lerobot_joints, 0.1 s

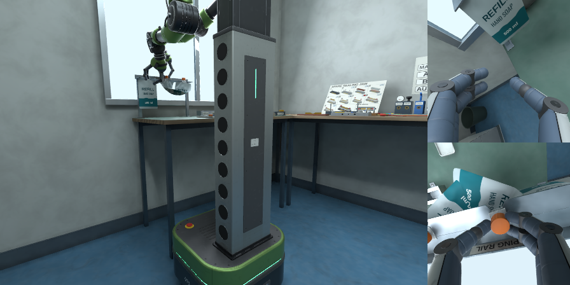R joints -26 50 41 -35 -112 -62, 660 -5 1110, 0 -1 -100, 15 99 -1, 18, tips 0 -18 145, 12 17 146, -12 17 146. L joints -5 -21 121 18 -80 44, 465 183 1046, 73 15 -66, -39 -70 -59, 32, tips 0 25 146, 12 -24 147, -12 -24 147. Torso joints 836. Base. Camera -779 665 864, 79 -59 -15, -60 -80 -1
{"right_j1.pos": -26.0, "right_j2.pos": 50.0, "right_j3.pos": 40.9, "right_j4.pos": -35.3, "right_j5.pos": -112.4, "right_j6.pos": -62.5, "right_grip.pos": 14, "right_thumb_x.pos": 0.0, "right_thumb_y.pos": -18.0, "right_thumb_z.pos": 144.6, "right_index_x.pos": 11.5, "right_index_y.pos": 17.4, "right_index_z.pos": 145.9, "right_middle_x.pos": -11.5, "right_middle_y.pos": 16.9, "right_middle_z.pos": 145.7, "left_j1.pos": -5.2, "left_j2.pos": -20.5, "left_j3.pos": 120.8, "left_j4.pos": 18.1, "left_j5.pos": -79.9, "left_j6.pos": 44.2, "left_grip.pos": 25, "left_thumb_x.pos": 0.0, "left_thumb_y.pos": 25.1, "left_thumb_z.pos": 145.7, "left_index_x.pos": 11.5, "left_index_y.pos": -23.5, "left_index_z.pos": 146.8, "left_middle_x.pos": -11.5, "left_middle_y.pos": -23.6, "left_middle_z.pos": 146.8, "t1.pos": 835.9, "forward.pos": 0.0, "left.pos": 0.0, "turn_left.pos": 0.0}

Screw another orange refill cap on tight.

{"right_j1.pos": -26.1, "right_j2.pos": 49.4, "right_j3.pos": 42.2, "right_j4.pos": -35.4, "right_j5.pos": -112.1, "right_j6.pos": -63.5, "right_grip.pos": 3, "right_thumb_x.pos": 0.0, "right_thumb_y.pos": -16.0, "right_thumb_z.pos": 144.6, "right_index_x.pos": 11.5, "right_index_y.pos": 15.4, "right_index_z.pos": 145.9, "right_middle_x.pos": -11.5, "right_middle_y.pos": 15.9, "right_middle_z.pos": 145.7, "left_j1.pos": -5.2, "left_j2.pos": -20.5, "left_j3.pos": 120.8, "left_j4.pos": 18.1, "left_j5.pos": -80.0, "left_j6.pos": 44.2, "left_grip.pos": 25, "left_thumb_x.pos": 0.0, "left_thumb_y.pos": 25.1, "left_thumb_z.pos": 145.8, "left_index_x.pos": 11.5, "left_index_y.pos": -23.1, "left_index_z.pos": 146.0, "left_middle_x.pos": -11.5, "left_middle_y.pos": -24.1, "left_middle_z.pos": 147.0, "t1.pos": 835.9, "forward.pos": -0.1, "left.pos": 0.1, "turn_left.pos": 0.0}
